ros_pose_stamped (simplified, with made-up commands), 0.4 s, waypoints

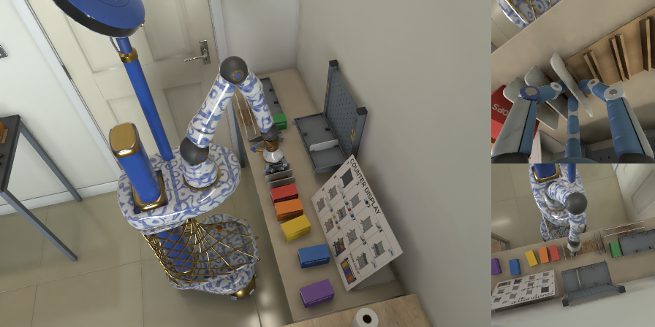R 392 20 843, 9 -1 -100, 89 44 7, 20, tips 0 -18 146, 16 9 147, -16 9 146. Base. Camera 56 -964 2217, 12 60 -79, 95 -29 -8
pose: {position: {x: 0.3921, y: 0.0198, z: 0.8426}, orientation: {x: 0.527, y: 0.849, z: 0.018, w: 0.040}}
gripper: {position: 0.0200}
thumb: {thumb_x: 0.0000, thumb_y: -0.0178, thumb_z: 0.1464}
index: {index_x: 0.0159, index_y: 0.0086, index_z: 0.1467}
middle: {middle_x: -0.0157, middle_y: 0.0090, middle_z: 0.1463}
base: {forward: 0.0000, left: 0.0000, turn_left: 0.000}

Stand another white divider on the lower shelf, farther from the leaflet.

pose: {position: {x: 0.3925, y: 0.0199, z: 0.8428}, orientation: {x: 0.531, y: 0.846, z: 0.024, w: 0.044}}
gripper: {position: 0.0094}
thumb: {thumb_x: 0.0000, thumb_y: -0.0118, thumb_z: 0.1464}
index: {index_x: 0.0099, index_y: 0.0057, index_z: 0.1468}
middle: {middle_x: -0.0117, middle_y: 0.0070, middle_z: 0.1463}
base: {forward: 0.0002, left: 0.0001, turn_left: 0.000}
